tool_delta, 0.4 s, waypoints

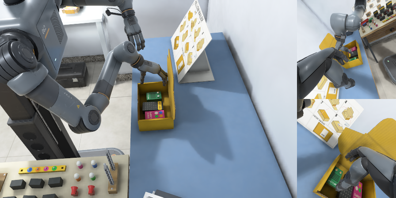R -44 812 890, 0 100 0, 100 0 6, 88, tips 17 -5 124, 28 99 125, 6 99 125, -17 99 121. L -131 717 1050, 3 100 -8, -38 9 92, 61, tips 17 -8 124, 27 -85 125, 6 -85 124, -16 -86 121. Base. Camera 932, -6 72 69, 100 8 0

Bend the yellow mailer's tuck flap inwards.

R500500490500500500499t500500500i500499500m500500500r500499500 L500499490500500500500t500500500i500499500m500499500r500500500 B500500500
